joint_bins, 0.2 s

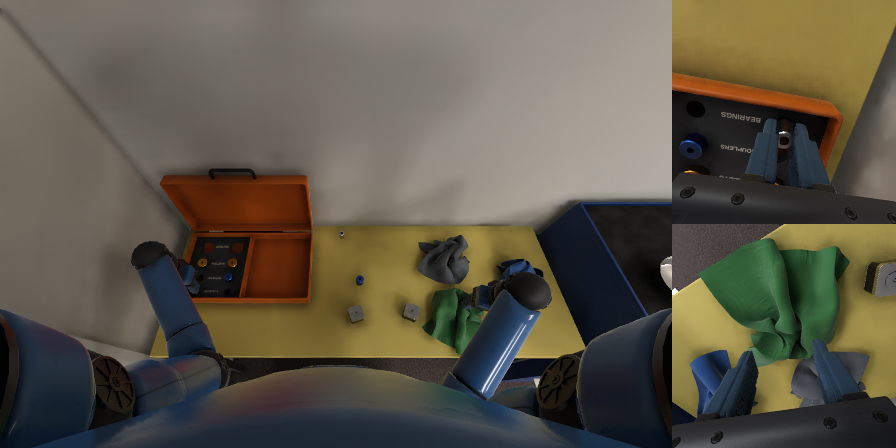R joints 38 -14 124 3 -102 -21, 316 -387 132, 14 -4 -99, 29 96 0, 58. L joints 36 6 90 0 -96 -36, 397 447 54, 0 0 -100, 0 100 0, 18. Torso joints 775. Base. Head 0 57. Camera 100 0 887, 54 0 -84, 0 -100 0

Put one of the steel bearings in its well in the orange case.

128 128 128 128 128 128 159 128 128 127 128 129 128 34 128 128 128 128 128 128
